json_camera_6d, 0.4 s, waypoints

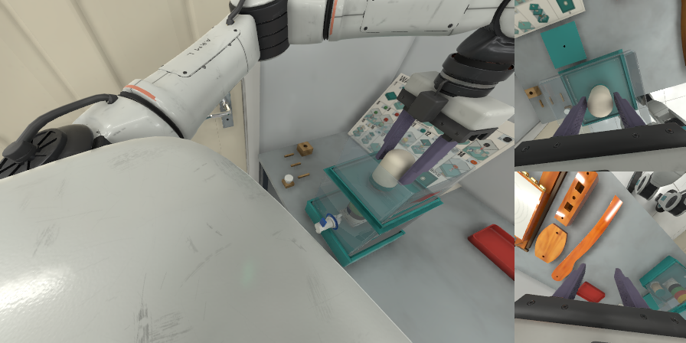R 497 270 176, 13 51 85, -79 -47 40, 67. L 291 -12 393, 0 66 75, 20 74 -64, 63. Base. Head 54 49. Camera 569, 0 -66 -75
{"right": {"position": [0.497, 0.270, 0.176], "rotation": [-0.605, 0.718, -0.344, -0.786, -0.469, 0.403], "gripper": 0.067}, "left": {"position": [0.291, -0.012, 0.393], "rotation": [0.979, -0.150, 0.136, 0.202, 0.737, -0.645], "gripper": 0.063}, "base": [0.000, 0.000, 0.000], "head": [0.949, 0.854]}

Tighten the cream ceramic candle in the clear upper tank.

{"right": {"position": [0.497, 0.270, 0.176], "rotation": [-0.605, 0.718, -0.344, -0.786, -0.469, 0.403], "gripper": 0.067}, "left": {"position": [0.291, -0.013, 0.393], "rotation": [0.491, -0.654, 0.575, 0.871, 0.369, -0.324], "gripper": 0.063}, "base": [0.000, 0.000, 0.000], "head": [0.949, 0.854]}
